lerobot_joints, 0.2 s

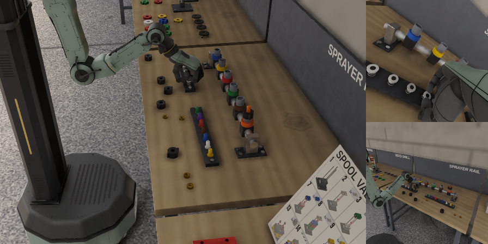R joints 4 2 122 0 -87 0, 562 -11 822, 0 0 -100, 100 -6 0, 5, tips 23 38 128, 25 72 130, 8 52 82, -14 49 74. Torso joints 580. Base. Camera 502 -1509 1685, 2 82 -58, 100 -3 -1
{"j1.pos": 3.7, "j2.pos": 2.4, "j3.pos": 122.1, "j4.pos": 0.2, "j5.pos": -87.3, "j6.pos": -0.4, "grip.pos": 5, "thumb_x.pos": 22.5, "thumb_y.pos": 37.6, "thumb_z.pos": 128.0, "index_x.pos": 24.5, "index_y.pos": 71.7, "index_z.pos": 130.2, "middle_x.pos": 7.7, "middle_y.pos": 52.5, "middle_z.pos": 82.0, "ring_x.pos": -13.6, "ring_y.pos": 48.8, "ring_z.pos": 73.7, "t1.pos": 579.7, "forward.pos": 0.0, "left.pos": 0.0, "turn_left.pos": 0.0}

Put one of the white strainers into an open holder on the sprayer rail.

{"j1.pos": 3.7, "j2.pos": 2.8, "j3.pos": 122.6, "j4.pos": 0.2, "j5.pos": -88.2, "j6.pos": -0.4, "grip.pos": 0, "thumb_x.pos": 22.5, "thumb_y.pos": 43.6, "thumb_z.pos": 125.9, "index_x.pos": 25.1, "index_y.pos": 67.4, "index_z.pos": 128.6, "middle_x.pos": 8.7, "middle_y.pos": 52.5, "middle_z.pos": 78.0, "ring_x.pos": -13.6, "ring_y.pos": 49.8, "ring_z.pos": 70.7, "t1.pos": 579.6, "forward.pos": -0.2, "left.pos": 0.0, "turn_left.pos": 0.0}
